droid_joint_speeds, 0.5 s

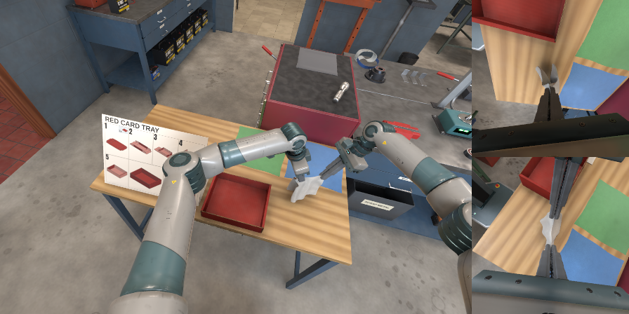R joints 90 13 -100 45 -64 80 -86, 773 -81 945, -12 30 -95, 91 41 2, 3. L joints 76 21 -75 80 80 -74 -11, 730 8 945, 15 -38 -91, 91 40 -1, 2. Torso joints 726. Base. Camera 181 174 1650, 62 12 -78, 29 -95 8

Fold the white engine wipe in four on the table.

[0.05, 0.13, -0.09, 0.35, -0.06, -0.30, 0.78, 0.97, 0.05, -0.16, 0.06, -0.59, 0.26, -0.18, -1.04, 0.99, 0.001, 0.000, 0.000, 0.000]
